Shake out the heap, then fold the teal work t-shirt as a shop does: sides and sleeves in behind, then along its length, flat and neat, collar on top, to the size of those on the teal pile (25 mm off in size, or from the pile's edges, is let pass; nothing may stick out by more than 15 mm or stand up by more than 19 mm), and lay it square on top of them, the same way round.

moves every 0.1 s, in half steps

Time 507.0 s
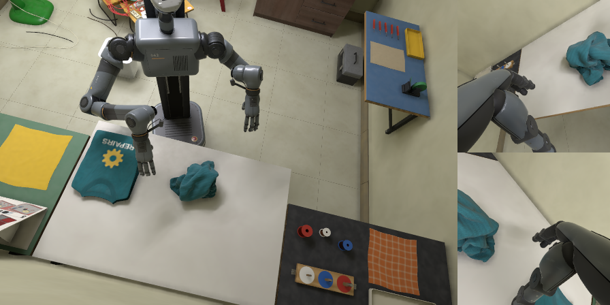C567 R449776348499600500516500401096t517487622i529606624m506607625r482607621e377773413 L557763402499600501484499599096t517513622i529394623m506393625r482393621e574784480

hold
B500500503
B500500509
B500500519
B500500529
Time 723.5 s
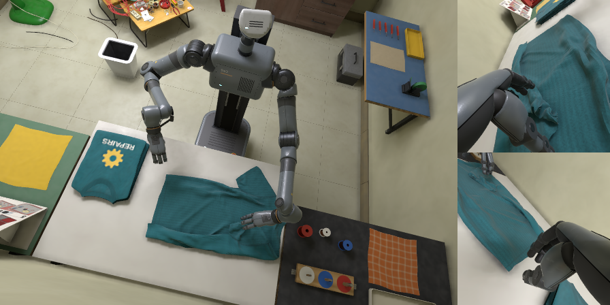C567 R460795361504598483521482404023t516527624i525567625m506567625r486567621e435782475 L574813292493600499598507516096t515514621i529393623m506393625r482393621e612770380

hold
Lt501496501i500504501m500504500r500504500
L500500500t501490502i499509501m500509500r501509500
L498502501t501488502i499513501m500512500r501511500
L498504501t501486501i499514501m500512500r501511500
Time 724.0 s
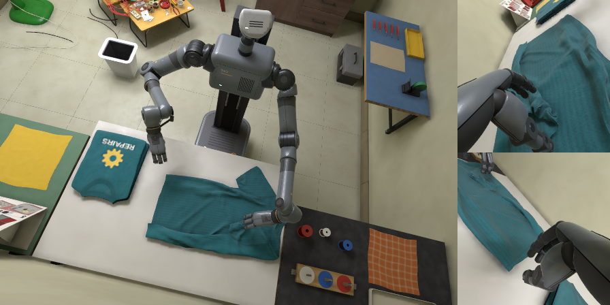C567 R460795361504598483521482404023t516527624i525567625m506567625r486567621e435782475 L574814292493600499598507516081t517503624i528406625m506404625r483404621e612770380

L498504501t500487500i499513500m500512500r501511500
L499504503t500489500i499512500m500512500r501511500
L499504503t500488500i499511500m500512500r501511500
L499504503t500488500i499511500m500512500r501511500
L497504502t500490500i500505500m500510500r501511500
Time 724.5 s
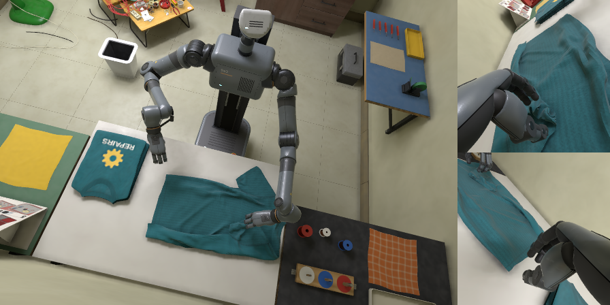C567 R460795361504598483521482404023t516527624i525567625m506567625r486567621e435782475 L574815292493600499598507516047t517485624i526423625m506421625r484420621e612771380

L497504502t500498500i500505500m500505500r500505500
Lt500498500m500503500r500504500
L499504503t500501500i500501500m500501500
L499504503t501491498i500505499m500504499
L499504503t500497500i500501500m500501500
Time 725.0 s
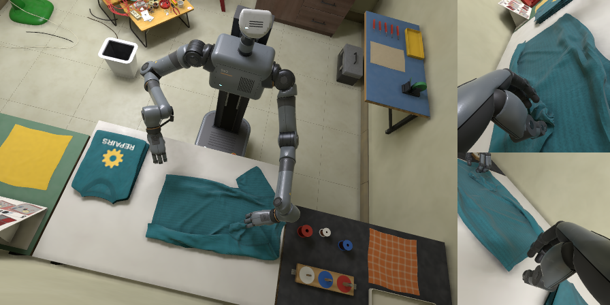C567 R460795361504598483521482404023t516527624i525567625m506567625r486567621e435782475 L573816293493600499598507516032t517477623i526430624m506429624r485427621e612772381

L498502501t500499500i500499500m500499500
L497504502m500499500
Li500499500
L499502503
hold
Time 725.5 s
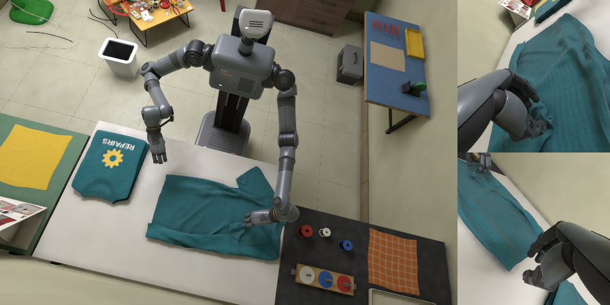C567 R460795361504598483521482404023t516527624i525567625m506567625r486567621e435782475 L573817293493600499598507516034t517478623i526428625m506428624r485427621e612773381

hold
hold
L500504500
L500508500
L498512501
L498512501
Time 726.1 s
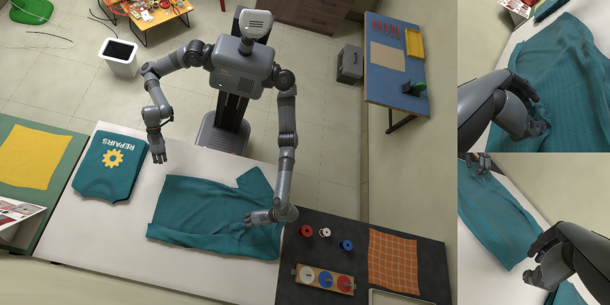C567 R460795361504598483521482404023t516527624i525567625m506567625r486567621e435782475 L573819293493600499598507516034t517478623i526428625m506428624r485427621e612773381

L499512503
L499510503
L498510501
L500510500
L500510500
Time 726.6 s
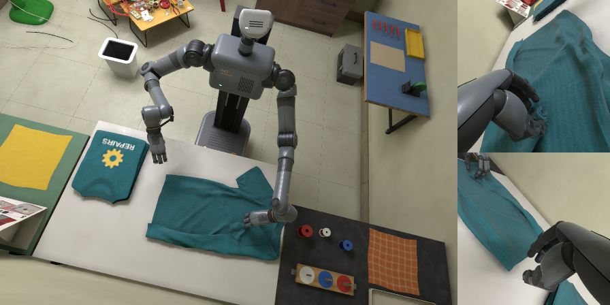C567 R460795361504598483521482404023t516527624i525567625m506567625r486567621e435782475 L572821294493600499598507516034t517478623i526428625m506428624r485427621e611774382

L499512503
L499512503
L500510500
L500510500
L498508501
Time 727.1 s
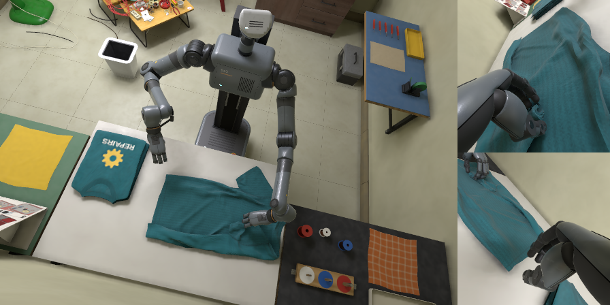C567 R460795361504598483521482404023t516527624i525567625m506567625r486567621e435782475 L572825294493600499598507516034t517478623i526428625m506428624r485427621e611774382

L500506500
hold
hold
Li500501500r500502500
Lt500496500i500505500m500504500r501506500
hold
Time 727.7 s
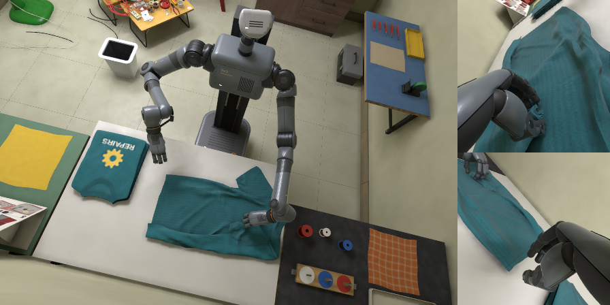C567 R460795361504598483521482404023t516527624i525567625m506567625r486567621e435782475 L572825294493600499598507516030t517477623i526431625m506430624r485431621e610774382

L501500502t500496500i500505500m500504500r501506500
Lt500496500i500505500m500504500r501506500
Li500505500m500504500r501506500
Lt500496500i500505500m500504500r501506500
Lt500496500i500505500m500505500r501506499
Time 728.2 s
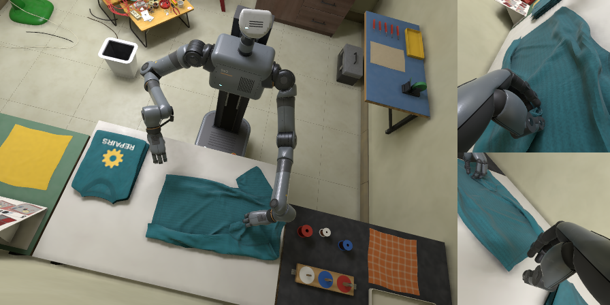C567 R460795361504598483521482404023t516527624i525567625m506567625r486567621e435782475 L572825294493600499598507516019t517472623i525437625m506436624r486439621e611775382

Lt500496500i500505500m500505500r501506499
Lt500496500i499505500m500505500r501506500
Lt500496500i499506500m500505500
Lt500495500i499506500m500505500r500505500
Lt500495500i499507500m500505500r501506500
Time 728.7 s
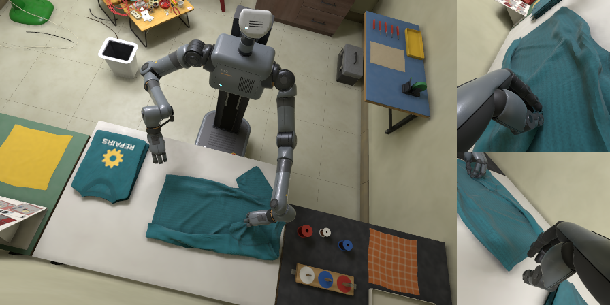C567 R460795361504598483521482404023t516527624i525567625m506567625r486567621e435782475 L572825294493600499598507516006t517466624i524445625m506443625r487448621e611775382

Lt499495500i499507499m500505500
Lt499494500m500506500
Lt500493499m500506499
L500500500t500494499m500503499
Lt502477492i499513495m500508496
Lt505463482i498522490m500512493
Lt507455475i498527486m500515492
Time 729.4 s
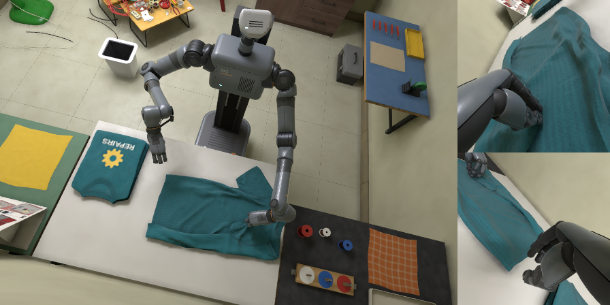C567 R460795361504598483521482404023t516527624i525567625m506567625r486567621e435782475 L572825294493600499598507516000t516464625i524450625m506448625r487452621e611774382

Lm500514492
hold
Li499518489
hold
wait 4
L500492500
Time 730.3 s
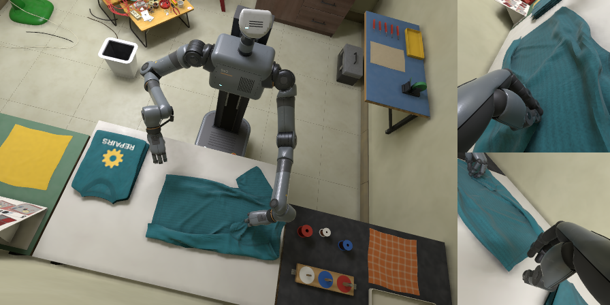C567 R460795361504598483521482404023t516527624i525567625m506567625r486567621e435782475 L572825294493600499598507516000t515461624i523456622m506446625r487452621e611774382

L499484503
L497480506
L496480509
L495484515
L492492518
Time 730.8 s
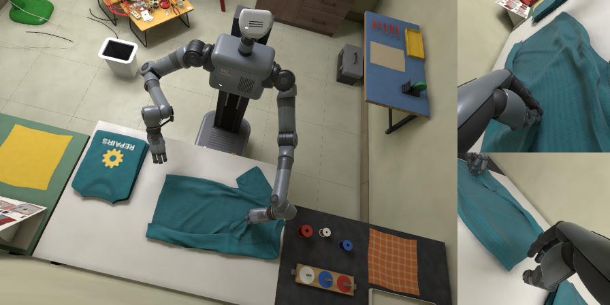C567 R460795361504598483521482404023t516527624i525567625m506567625r486567621e435782475 L571821296493600499598507516000t514461624i523456622m506446625r487452621e613777384

L492496518
L495498515500500500500
L498498508
hold
hold
hold
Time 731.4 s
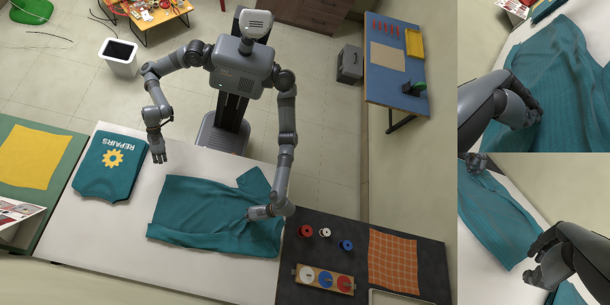C567 R460795361504598483521482404023t516527624i525567625m506567625r486567621e435782475 L570820299493600499598507516000t514461624i523456622m506446625r487452621e615780386

hold
L500488493496498500500
L503474485491496501500
L505460476487494501500
L505452469484492500500
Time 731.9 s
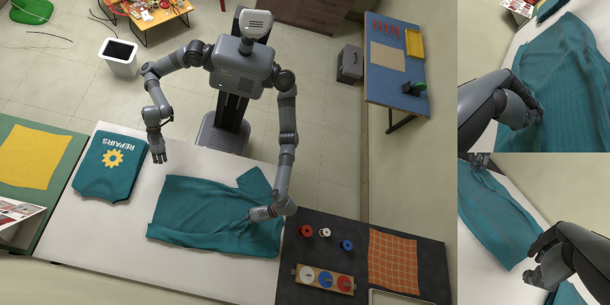C567 R460795361504598483521482404023t516527624i525567625m506567625r486567621e435782475 L571814295493599491598509519000t514461624i523456622m506446625r487452621e615779386

L505452465481492499500
L504454463481492499500
L505456460481490499500
L504458459482490501500
L503460457480490505500t509459476
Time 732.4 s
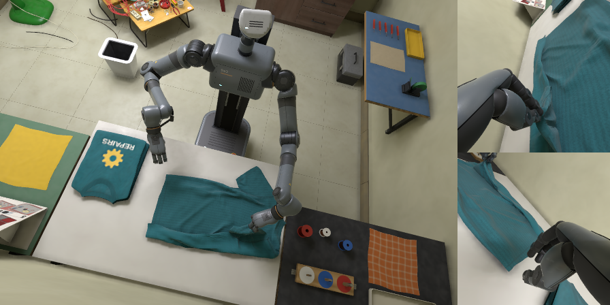C567 R460795361504598483521482404023t516527624i525567625m506567625r486567621e435782475 L572802284494597475596512525000t514461624i523457622m506446626r487452621e615776384

L503460457475488509500
L503460457475488512500
L502464455475488512500
L500470452474488510500
L501474449474488510500
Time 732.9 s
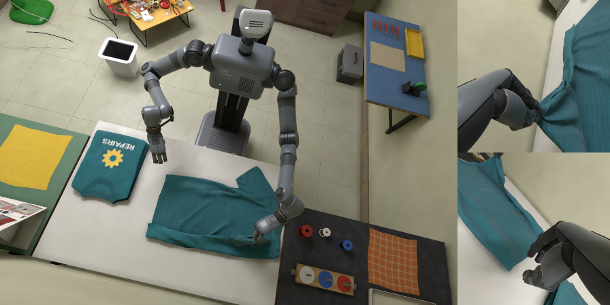C567 R460795361504598483521482404023t516527624i525567625m506567625r486567621e435782475 L572791269488586451590530531000t514460623i523457622m506445626r487452621e614775383

L500480447473488513500
L500490447474488515500
L500496444474488515500
L499496445476488514500
L497500455481490511500
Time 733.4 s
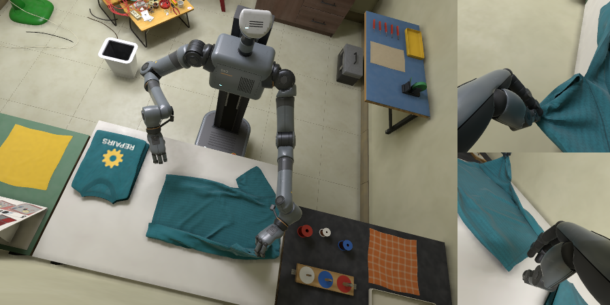C567 R460795361504598483521482404023t516527624i525567625m506567625r486567621e435782475 L571788254484571431581549532000t513460623i523457622m506445626r487452621e608772380

L498498469486494508500
L498500485493496504500
L500500496
hold
hold
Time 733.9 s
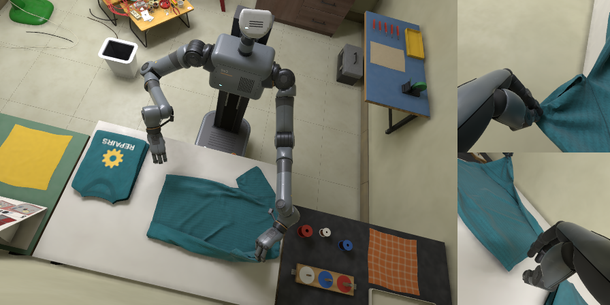C567 R460795361504598483521482404023t516527624i525567625m506567625r486567621e435782475 L571788250484567427579552531000t513459623i523457622m506445626r487452621e606770379

hold
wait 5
L495490496499496505500
L488482491497492511500
L480478486497490518500
L479478484496486521500
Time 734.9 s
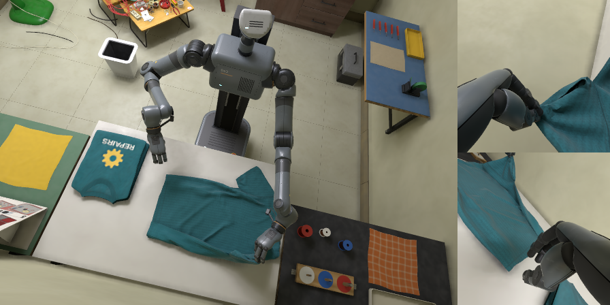C567 R460795361504598483521482404023t516527624i525567625m506567625r486567621e435782475 L569786249483565426575557534000t513459623i523457622m506445626r487452621e604769378

L481482483497484523500
L485488486495482524500
L490494490494482522500
L495498491495484519500
L498504492498492513500t510461477
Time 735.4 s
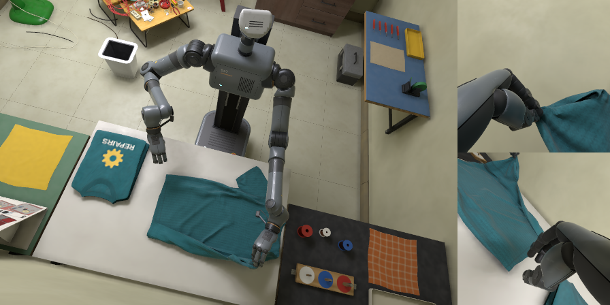C567 R460795361504598483521482404023t516527624i525567625m506567625r486567621e435782475 L565782244482558420553574542000t513459623i523457622m506444627r487452621e598771379

L501514495
L506524494
L506530494
L507528496
L506522499
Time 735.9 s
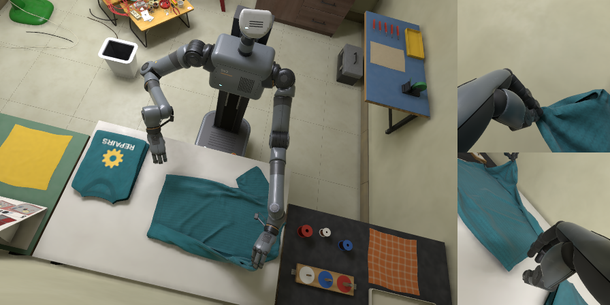C567 R460795361504598483521482404023t516527624i525567625m506567625r486567621e435782475 L566788243482557420551575542000t512459623i523457622m506444627r487452621e599768378

L504512500
hold
hold
hold
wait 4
L501498502
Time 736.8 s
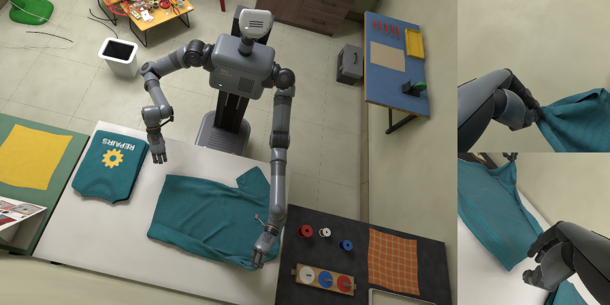C567 R460795361504598483521482404023t516527624i525567625m506567625r486567621e435782475 L567790243481557420552575542000t512459623i523457622m506444627r487452621e599767377

L505498509501502495500
L506500522506506487500
L504500535511512482500e535540521
L506500543513516479500
L508504546516516479500
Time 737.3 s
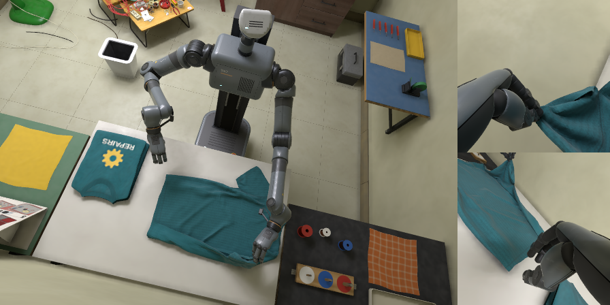C567 R460795361504598483521482404023t516527624i525567625m506567625r486567621e435782475 L568790248483564425562566542000t512459623i523457622m506444627r487452621e605775382

L508506546516516479500
L507512544517516481500
L509516543518516483500
L509520543518516483500
L509524543518516483500
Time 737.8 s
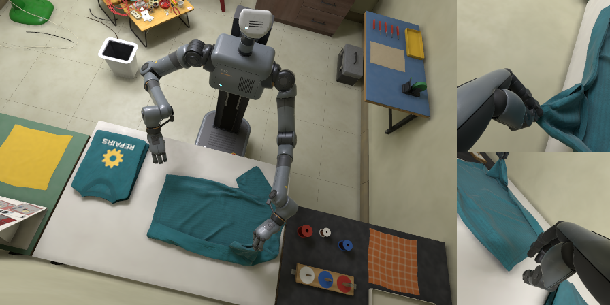C567 R460795361504598483521482404023t516527624i525567625m506567625r486567621e435782475 L571794263486579440580544540000t512458623i523457622m506443627r487452621e613779385

L508526542519516485500
L509526539520516486500
L508526537523516487500
L507528535523516487500
L506530534522516490500
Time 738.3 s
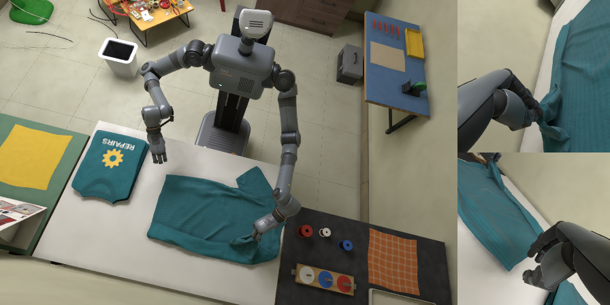C567 R460795361504598483521482404023t516527624i525567625m506567625r486567621e435782475 L573802274490590458591526534000t512458622i523458622m506443627r487452621e618778385

L506532534522514490500
L506534534522514490500m500519490
L506536531522514490500
L505538529523514492500
L506536527521514493500
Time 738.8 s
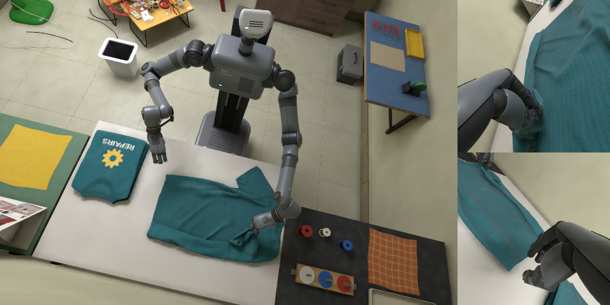C567 R460795361504598483521482404023t516527624i525567625m506567625r486567621e435782475 L575812284495597478596511525000t512458622i523458622m506443627r487452621e617775383

L505530520518510495500
L502520515511506496500
L501510509
L499504503502502499500
L500500500
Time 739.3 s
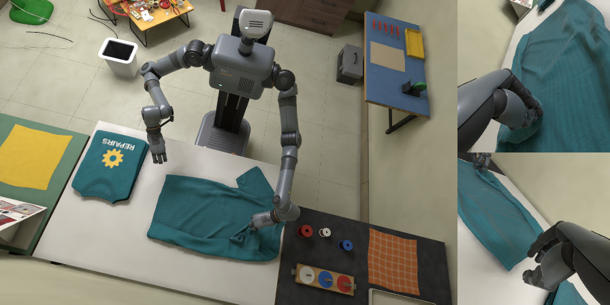C567 R460795361504598483521482404023t516527624i525567625m506567625r486567621e435782475 L576817288497599488598505520000t512457622i523458622m506443627r487452621e616773382

hold
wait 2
Li499516490
L499500503t511464479
L499502505502502499500
L496506509504504500500
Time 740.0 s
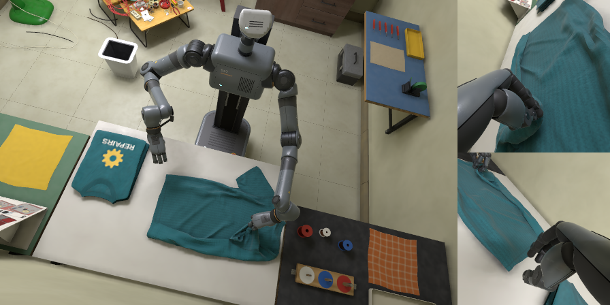C567 R460795361504598483521482404023t516527624i525567625m506567625r486567621e435782475 L576818288497599488598505519000t512456622i523459621m506442628r487452621e616773382

L492506514506506499500
L492506518505506497500
L492506518505506497500
L496508516506506499500
L497506511506504499500
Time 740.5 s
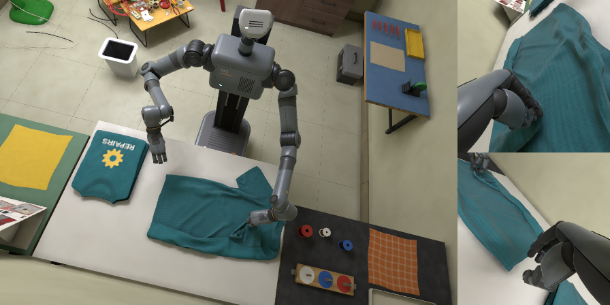C567 R460795361504598483521482404023t516527624i525567625m506567625r486567621e435782475 L574819292498600493599503514000t512456622i523460621m506442628r487452621e615774382

L497502506
hold
L501500502
hold
hold
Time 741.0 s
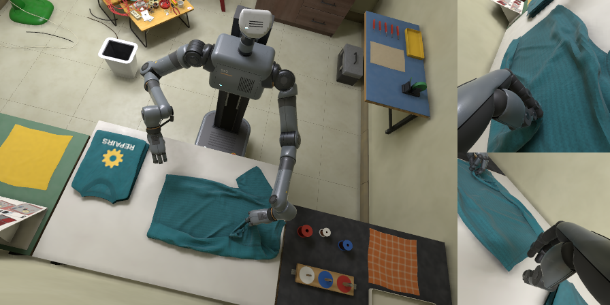C567 R460795361504598483521482404023t516527624i525567625m506567625r486567621e435782475 L573820294499600495599502513000t512456622i523460621m506442628r487452621e615774382

hold
hold
L499500503493500500500
L499502503486500499500
L499504505478498499500
L497506506472498500500
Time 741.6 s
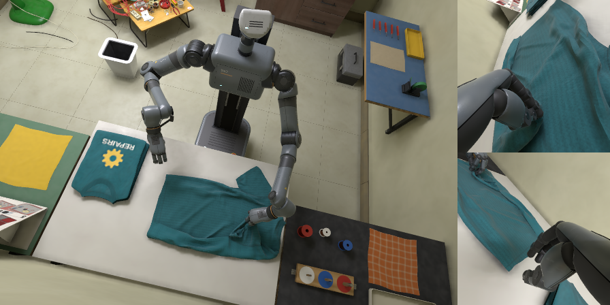C567 R460795361504598483521482404023t516527624i525567625m506567625r486567621e435782475 L573820294500599485599503514000t512456622i523460621m506442628r487452621e618779386

L498506508470498501500
L498506508472498500500
L497506506471498498500
L497506506469496499500
L497508506470496501500
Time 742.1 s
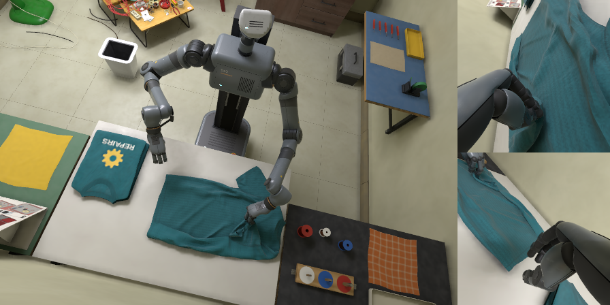C567 R460795361504598483521482404023t516527624i525567625m506567625r486567621e435782475 L572822295501591458599506515000t512455622i523460621m506441628r487452621e625789398

L497508506472498500500
L497508506471498498500
L497508506469498499500
L497508506469498499500
L497508506471498498500
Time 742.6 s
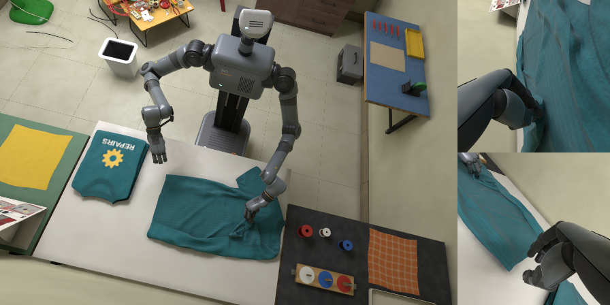C567 R460795361504598483521482404023t516527624i525567625m506567625r486567621e435782475 L572823295502576435598510515000t512455622i523460621m506441628r487452621e628797409

L497506506478498499500
L499504503484498500500
hold
hold
hold
hold
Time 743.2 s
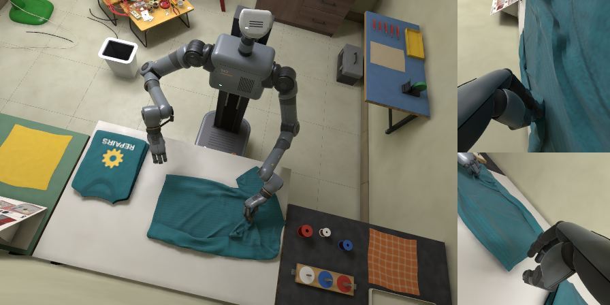C567 R460795361504598483521482404023t516527624i525567625m506567625r486567621e435782475 L571824296503567426598512515000t512455621i523460621m506441628r487452621e627800414

Lt510466480i499515491
Lt508478489i500505497m500514492r500495500
Lt505502499i501486503m500500496r499489500
Lt503520502i502473504m500490497r498480500
Lt503523502i502478503m500489497r499486500
Lt505521502i502481502m500490499r499490500
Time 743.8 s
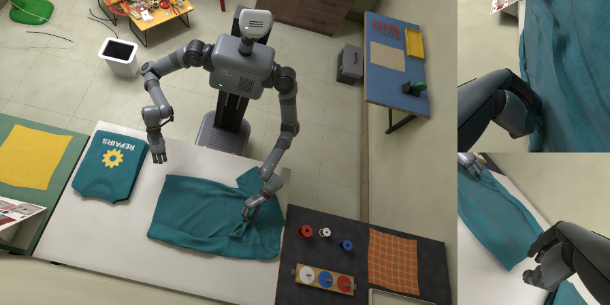C567 R460795361504598483521482404023t516527624i525567625m506567625r486567621e435782475 L571824296503567426598512515018t515470623i525438625m506433625r486435621e627800414

Lt502507501m500497500r500495500
hold
Li500499500
Lt500499500m500501500
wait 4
L498492513
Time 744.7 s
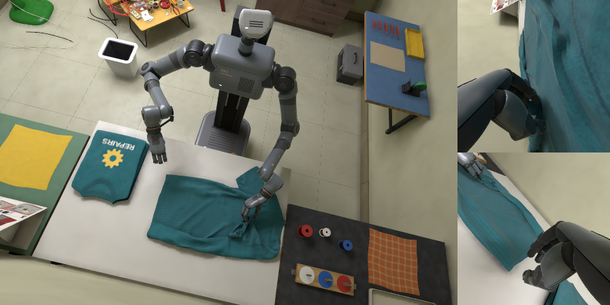C567 R460795361504598483521482404023t516527624i525567625m506567625r486567621e435782475 L571824296503567426598512515030t517477624i526431625m506430625r485430621e627800414

L498482524
L501472525507500500500
L503464521516500500500
L508460514523500500500e509484476
L514458504531500501500e506476462
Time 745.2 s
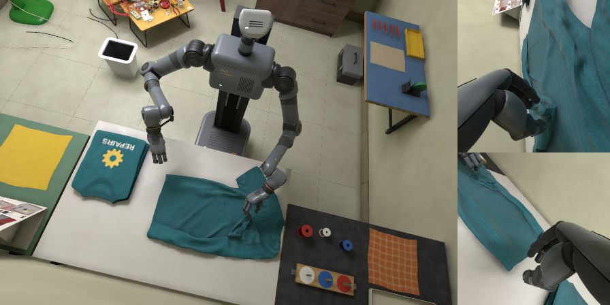C567 R460795361504598483521482404023t516527624i525567625m506567625r486567621e435782475 L572815302503576435598510516030t517477624i526431625m506430625r485430621e630799414

L518456499533500502500
L519456496533500502500
L517458490534500503500
L519460485533502504500
L519460477533502504500
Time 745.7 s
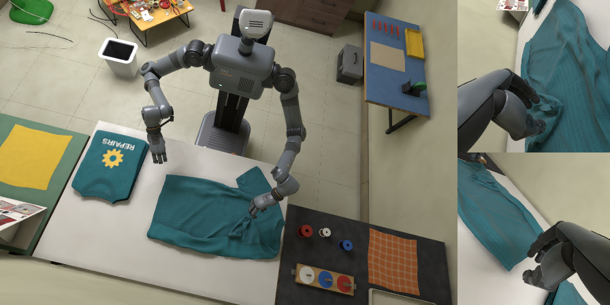C567 R460795361504598483521482404023t516527624i525567625m506567625r486567621e435782475 L578804300501593462598507518030t517477624i526431625m506430625r485430621e630788400

L517462474532500503500
L514470476524500502500
L511480482517500502500
L507490492
L502496496
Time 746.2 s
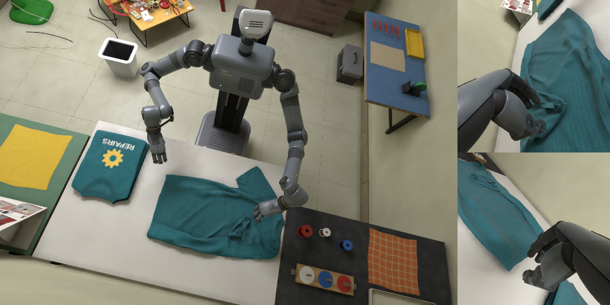C567 R460795361504598483521482404023t516527624i525567625m506567625r486567621e435782475 L580799296499598479598505519030t517477624i526431625m506430625r485430621e627778389

L500500500500500500500
hold
B501500500
B509500500
B524500500
B539500500
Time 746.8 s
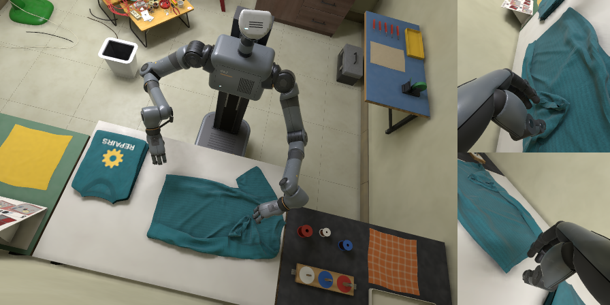C567 R459794360504598482521482404023t516527624i525567625m506567625r486567621e434782471 L580798294499598478598505519030t517477624i526431625m506430625r485430621e626778384

B549500499
B551500499
B545500499
B533500500
B516500500
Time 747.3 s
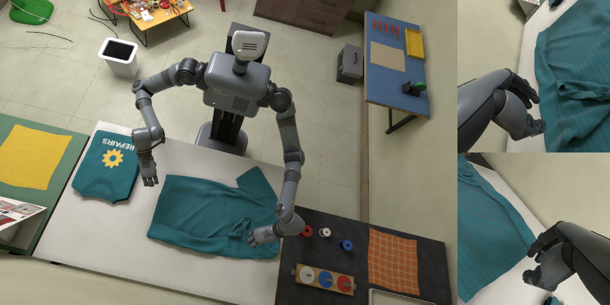C567 R452796332504598483521483404023t516527624i525567625m506567625r486567621e428782447 L573800267499598479598505519030t517477624i526431625m506430625r485430621e619778361

hold
hold
L500496507501492502500t500503500i500496500m500496500r500496500 B501500500
L497502502502482503500t500509500i501490500m500491500r499491500
L496504500503474505500t500514500i501486500m500486500r499487500
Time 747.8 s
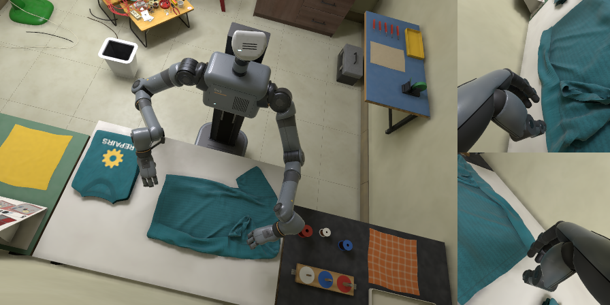C567 R452795332504598482521482404023t516527624i525567625m506567625r486567621e428782446 L572799267499598479597506525037t517480624i526426625m506426625r485426621e620779361

L497500506503468505500t500517500i502484500m500484500r499485500
L498496513503466505500t500516500i501485500m500485500r499485500
L495498512503466505500
L492502507504466507500
L492504507506466506500
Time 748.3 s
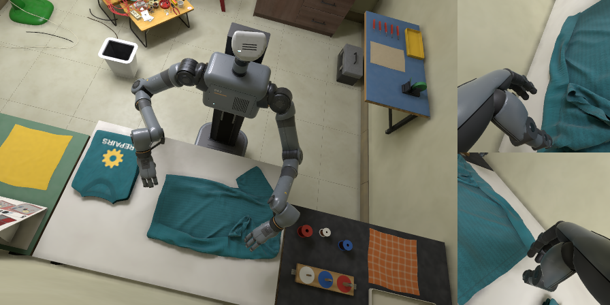C567 R452795332504598483521482404023t516527624i525567625m506567625r486567621e428782446 L571799269500599483583509555077t517500624i528407625m506407625r483407621e620785366

L495500507505466504500
L495498507503466505500
L493498508503466505500
L493500508503466505500
L493500508504466507500
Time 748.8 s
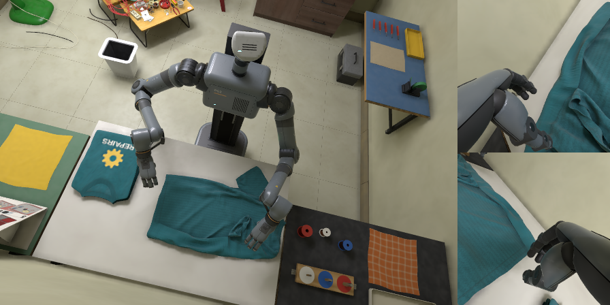C567 R452795332504598483521482404023t516527624i525567625m506567625r486567621e428782446 L569799272500599486560511579078t517501624i528406625m506406625r483407621e618790370

L493502508504464507500
L493502508505464504500
L493500508505466504500
L491498508503466505500
L491502508503466505500
